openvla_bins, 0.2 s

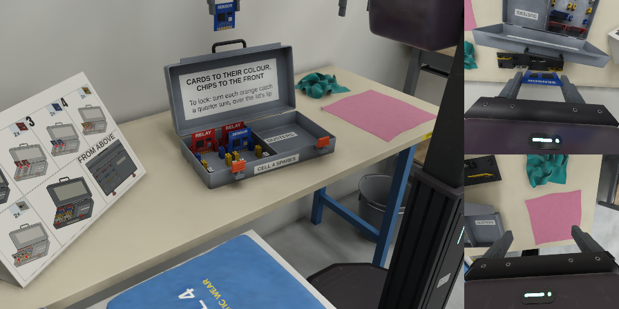R 387 -451 1301, 0 85 53, 86 -28 44, 110. L -21 -411 1176, 5 89 46, -84 29 -46, 70. Base. Camera 638, 0 -85 -53

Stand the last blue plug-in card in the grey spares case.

128 128 128 128 128 128 255 145 142 102 128 132 129 150 128 128 128
